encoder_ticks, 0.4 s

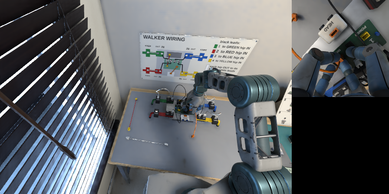R joints 54 -71 44 87 0 49 14, 588 -6 92, 1 0 -100, 100 5 1, 2, tips 0 -13 156, 29 0 159, 0 8 157, -29 0 159. Torso joints 578. Base. Camera 17 178 806, 65 13 -75, 19 -98 0
2662,1245,2543,3041,2049,2603,2206,2,0,-13,156,29,0,159,0,8,157,-29,0,159,578,0,0,2048

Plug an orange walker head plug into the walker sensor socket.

2661,1247,2544,3040,2048,2605,2206,16,0,-22,155,29,0,159,0,14,157,-30,0,159,578,0,0,2048
